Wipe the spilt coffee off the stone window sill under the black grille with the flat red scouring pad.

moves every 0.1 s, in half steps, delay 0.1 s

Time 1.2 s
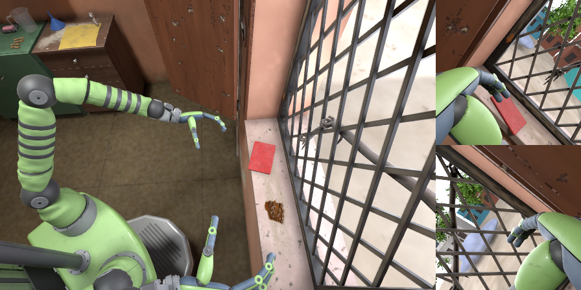C559 R504636270557510582582506443118t515472641i523610644m506610644e367629195 L485706374556539427423493437118t515527641i523390644m506390644e359630377

L595568420532522503500
L593574421531522504500
L587574429531522504500
L578572440532524506500
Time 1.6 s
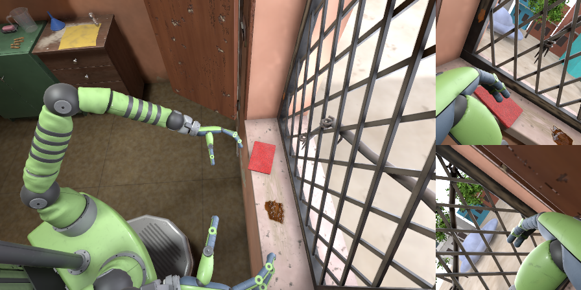C559 R504636270557510582582506443118t515472641i523610644m506610644e367629195 L500719361546553429415502447118t515527641i523390644m506390644e375638373

L564564455530520503500e578548467
L548554467524518503500
L531538477517510501500
hold
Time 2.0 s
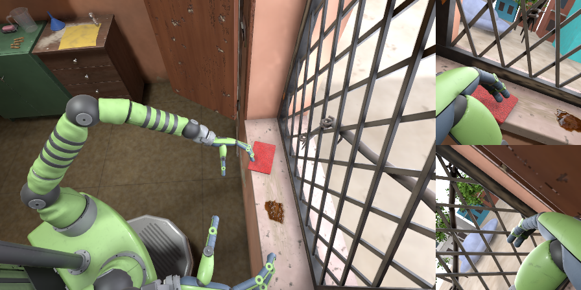C559 R504636269557510582582507443118t515472641i523610644m506610644e367629195 L509729354537564433410507457118t515527641i523390644m506390644e387645368

hold
L499498501
hold
hold
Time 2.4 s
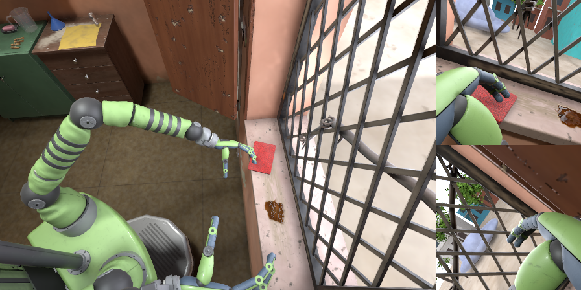C559 R504636269557510582582507443118t515472641i523610644m506610644e367629195 L510730354537565434410508458118t515527641i523390644m506390644e388646368

hold
hold
L496496501
L494496500
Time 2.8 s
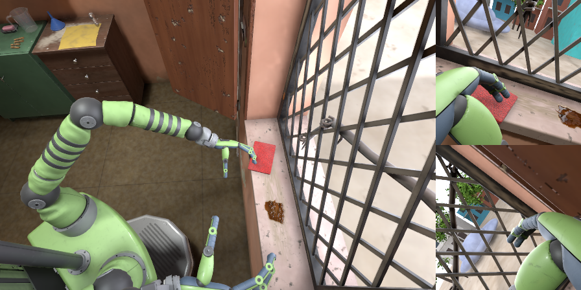C559 R504636269557510582582507443118t515472641i523610644m506610644e367629195 L510730354537565434410508458118t515527641i523390644m506390644e388646368

hold
hold
L497496500
hold
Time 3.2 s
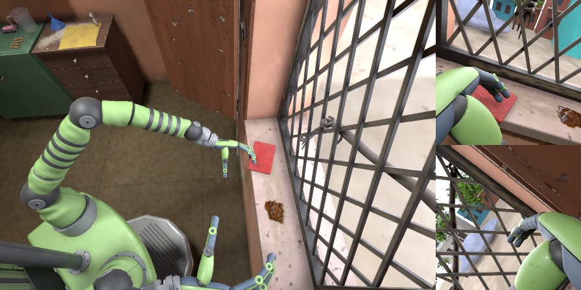C559 R504636269556510582582507443118t515472641i523610644m506610644e367629195 L509730354537565434410508458118t515527641i523390644m506390644e387645368

hold
Lt501500500i500499500
Lt518487504i501489497m500495500
Lt557452499i502475490m500478499
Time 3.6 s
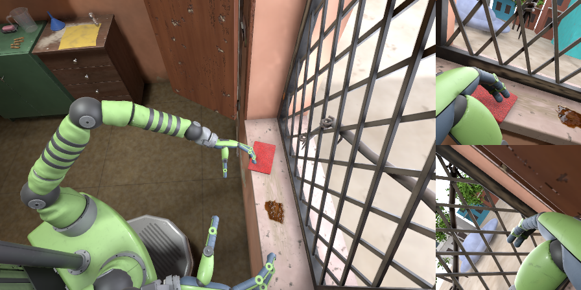C559 R504636269556510582582507443118t515472641i523610644m506610644e367629195 L509730354537565434410508458118t520525642i523387643m506389644e387645368

Lt572413478i503464480m499463494
Lt546388453i503463475m498447477
Lt496399447m498466483
Li500489490m499482487
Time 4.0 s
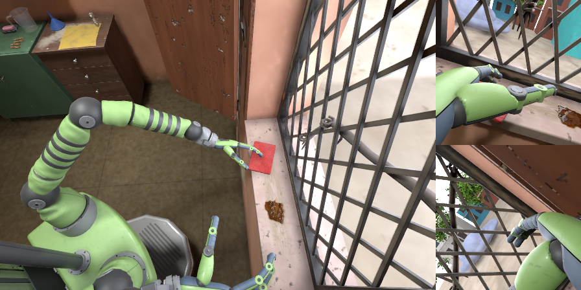C559 R504636269556510582582507443118t515472641i523610644m506610644e367629195 L509730354537565434410508458054t591407600i527343618m504334626e387645368

Lt477474486i500495495m500492492
Lt488492497m500494494
L497504500t492495498
L497524497
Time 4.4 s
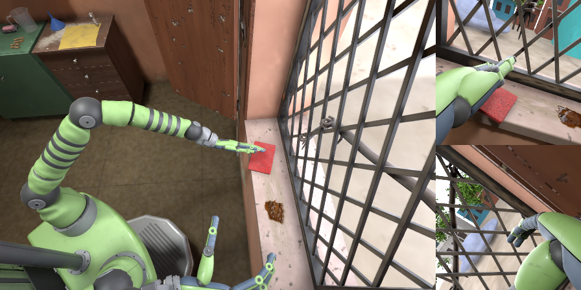C559 R504636269556510582582507443118t515472641i523610644m506610644e367629195 L509730354537565434410508458033t566380586i527338613m504326619e387645368

L497546497
L496562496
L497566497
L497556497
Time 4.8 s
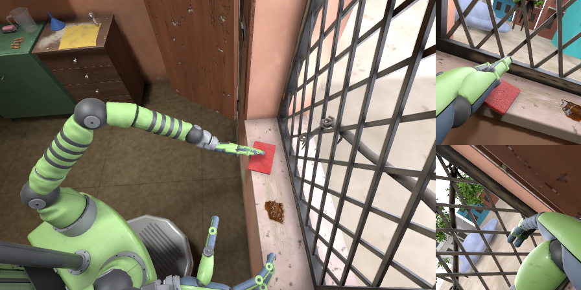C559 R504636269556510582582507443118t515472641i523610644m506610644e367629195 L509738354537565434410508458031t563378585i527338613m504326619e390650370

L499548496500502500500
L499530482m500500499
L500522462500504500500
L505514431499506501500m495503504
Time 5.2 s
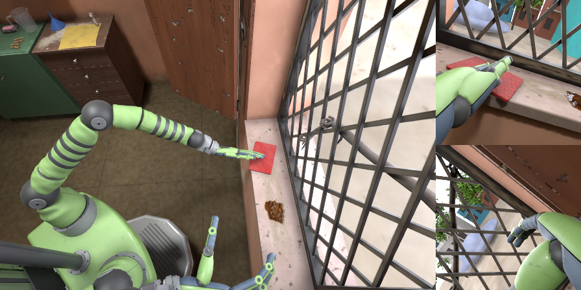C559 R504636270556510582582506443118t515472641i523610644m506610644e367629195 L510744352537565434410510458033t563378585i527338613m508322613e392653371

L510508404498508504500m494503504
L514506385498510504500m493504506
L514504379498510504500m493506508
L510506389498510504500m493509510
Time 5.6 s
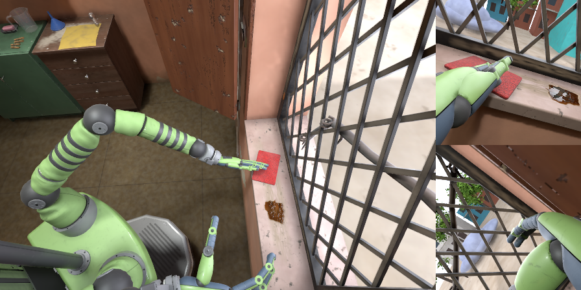C559 R504636269557510582582507443118t515472641i523610644m506610644e367629195 L512745336535566433408510462034t563378585i527338613m506320612e395653365

L503504402497510506500m493510511
L498506421497508506500m493510510
L496506428497508506500m493509510
L495508432m492508509
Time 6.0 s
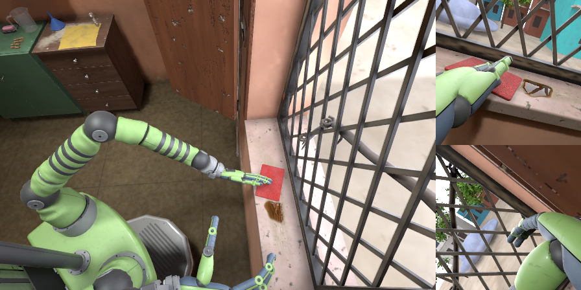C559 R504636269557510582582506443118t515472641i523610644m506610644e367629195 L513744323533566432407511466032t563378585i527338613m506324616e398653358

L493508430497508506500
L493508430m493509510
L493508430495508507500m493510511
L493508430m493511511
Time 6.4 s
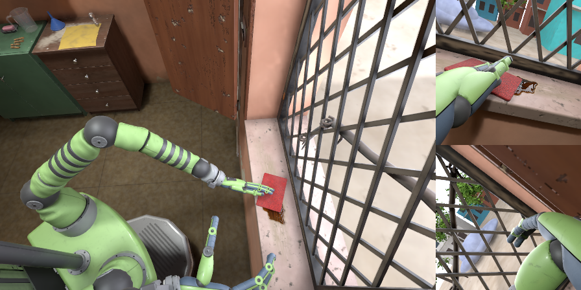C559 R504636269557510582582507443118t515472641i523610644m506610644e367629195 L513744313531565431406512469032t563378585i527338613m504324617e400652352

L493510433497508508500m493511511
L493510430
L495512432497508508500
L493510430497508508500m493510510
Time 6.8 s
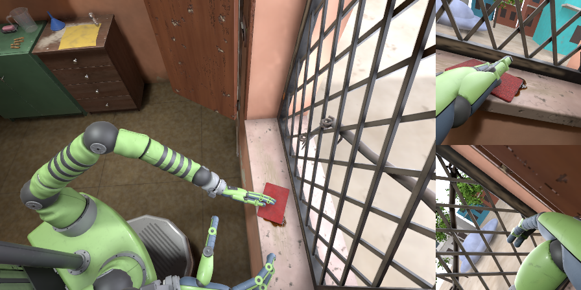C559 R504636269557510582582506443118t515472641i523610644m506610644e367629195 L513744303529566430405512471031t563378585i527338613m504326618e401651346

L493510430497508508500
L492510429497508508500
L493510430m493510510
L492512432497508508500
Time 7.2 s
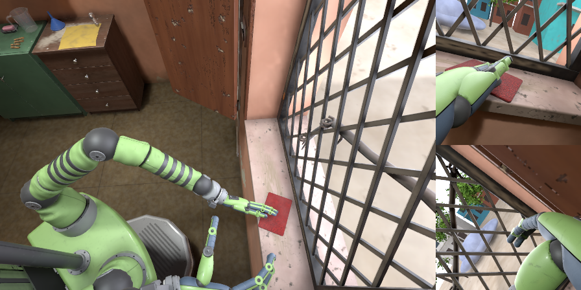C559 R504636269557510582582507443118t515472641i523610644m506610644e367629195 L513744293527566430404512474031t563378585i527338613m504326618e403651340

L493510433
L492510432497508508500
L493510436
L492510456495506510500m493510510
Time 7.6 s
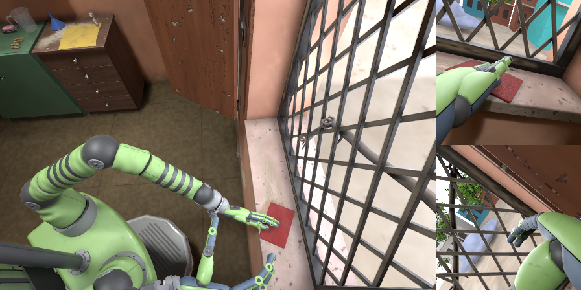C559 R504636269557510582582507443118t515472641i523610644m506610644e367629195 L513744283526565429404512477031t563378585i527338613m504326619e404652334

L492512485
L490512525497500508500
L490512560497496508500
L488512594497492508500m491508508e489504575
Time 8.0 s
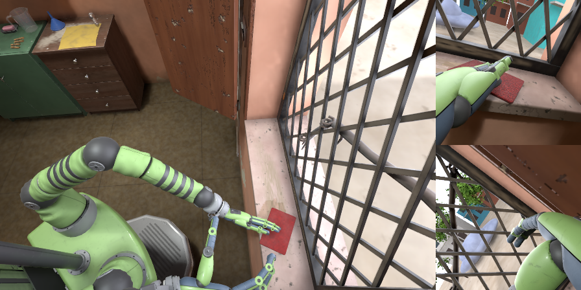C559 R504636269557510582582507443118t515472641i523610644m506610644e367629195 L513744284525565429403512477029t563378585i527338613m507329622e404652335

L489510618495490510500m489506506e486504589
L489510628495490510500m488505505e481506593
L489510631497488511500m487504504e479506587
L488512630498488510500e478508582
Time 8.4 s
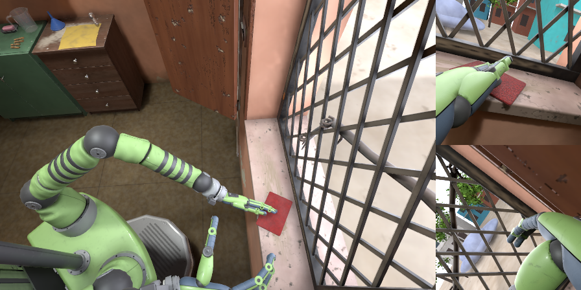C559 R504636269556510582582507443118t515472641i523610644m506610644e367629195 L513744303528565429405512473030t563378585i527338613m507329622e401652348

L485512630498486510500m487504504
L482510629497486508500m486505504
L480510629495486510500m486505504
L477510632495488510500
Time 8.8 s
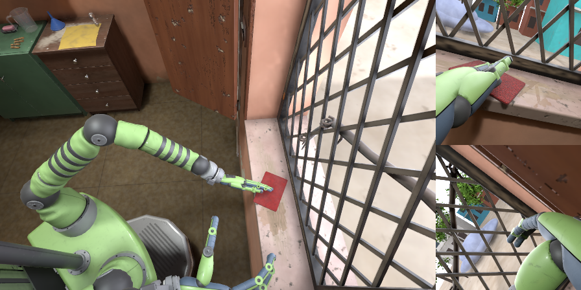C559 R504636269556510582582507443118t515472641i523610644m506610644e367629195 L512744324533565432406513467030t563378585i527338613m506328621e397652358

L477510632495488510500m486504503
L478510628495488510500m486504503
L482512617495486510500
L485512597m487504504
